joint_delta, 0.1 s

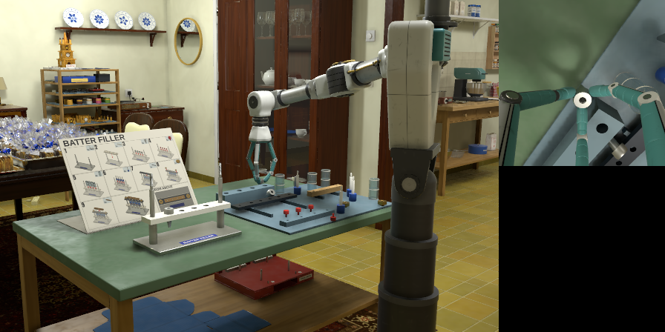R joints 72 44 -82 23 -91 76 -2, 644 -544 61, 0 1 -100, -94 34 1, 21, tips 0 -16 199, 15 9 199, -15 9 199. Torso joints 460. Base. Camera -200 1322 507, 42 -89 -19, -90 -43 0

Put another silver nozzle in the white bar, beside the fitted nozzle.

R515517497532495514517485t500510497i486492495m513492495 B500500500
